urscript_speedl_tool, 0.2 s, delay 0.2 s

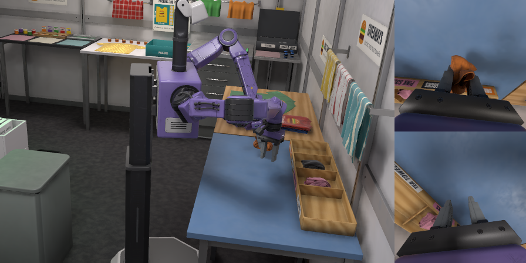R 340 761 1670, 0 100 -1, -83 0 55, 38. L 362 829 1966, 28 96 -7, 23 0 97, 33. Base. Camera 1709, 2 37 93, 100 -6 0

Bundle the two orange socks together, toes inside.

speedl(in_tool([0.000, 0.000, 0.000, 0.00, 0.00, 0.00]), a=5) # right
rq_move(152) # right
speedl(in_tool([-0.076, 0.038, -0.007, -0.02, 0.00, -0.06]), a=5) # left
rq_move(167) # left
set_base([0.000, 0.000, 0.00])
